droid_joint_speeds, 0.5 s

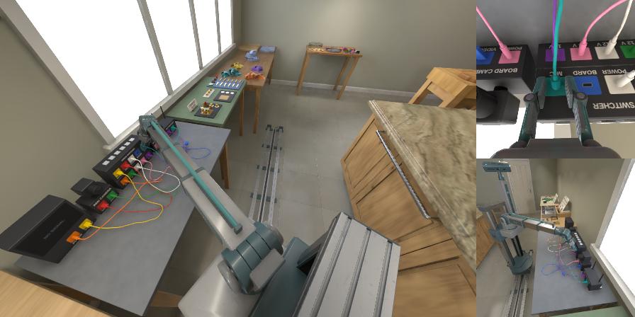R joints 9 91 173 173 18 -67 -39, 946 -82 128, 45 22 -87, -44 90 0, 31. Torso joints 655. Base. Camera 7 109 805, 45 -52 -73, -76 -65 0

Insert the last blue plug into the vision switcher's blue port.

[0.04, 0.05, -0.014, -0.014, 0.00, -0.03, 0.02, 0.68, 0.000, 0.000, 0.000, 0.000]
